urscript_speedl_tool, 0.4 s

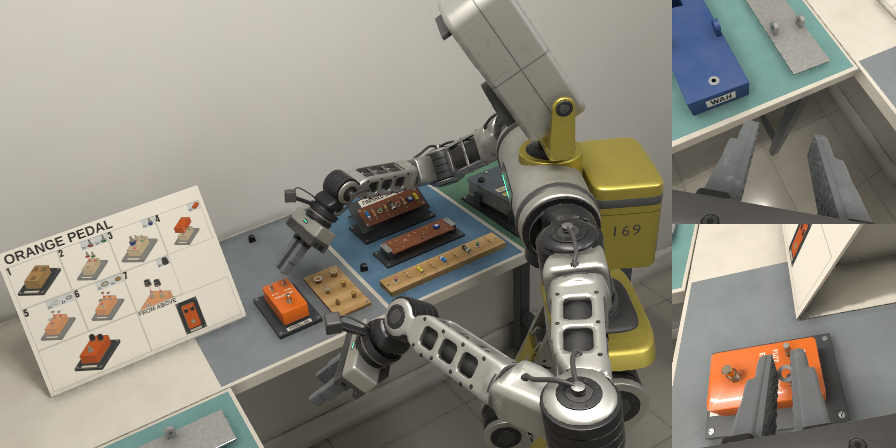R -233 886 1263, -68 62 -39, -50 1 87, 12. L -135 820 830, -72 68 14, 19 0 98, 39. Base. Camera 982, -7 53 84, 99 14 0

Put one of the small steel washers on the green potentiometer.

speedl(in_tool([-0.012, 0.003, 0.013, 0.00, 0.00, 0.00]), a=5) # right
rq_move(236) # right
speedl(in_tool([0.000, 0.000, 0.000, 0.00, 0.00, 0.00]), a=5) # left
rq_move(164) # left
set_base([0.000, 0.000, 0.000])
